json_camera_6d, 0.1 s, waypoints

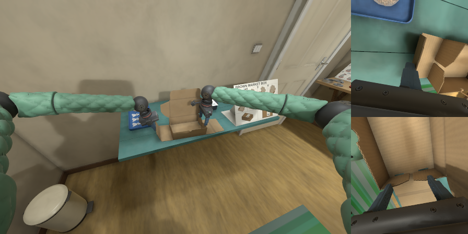R 194 19 821, 0 78 62, -21 -61 76, 81. L -137 76 780, 28 71 65, 94 -35 -2, 0. Base. Head 4 39. Camera 615, 0 -77 -63
{"right": {"position": [0.194, 0.019, 0.821], "rotation": [-0.978, 0.128, -0.167, -0.210, -0.612, 0.763], "gripper": 0.081}, "left": {"position": [-0.137, 0.076, 0.780], "rotation": [-0.218, -0.615, 0.758, 0.936, -0.351, -0.015], "gripper": 0.000}, "base": [0.000, 0.000, 0.000], "head": [0.076, 0.678]}

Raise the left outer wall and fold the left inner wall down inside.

{"right": {"position": [0.194, 0.027, 0.826], "rotation": [-0.977, 0.127, -0.170, -0.212, -0.607, 0.766], "gripper": 0.082}, "left": {"position": [-0.136, 0.076, 0.780], "rotation": [-0.219, -0.615, 0.758, 0.935, -0.354, -0.017], "gripper": 0.000}, "base": [0.000, 0.000, 0.000], "head": [0.072, 0.678]}
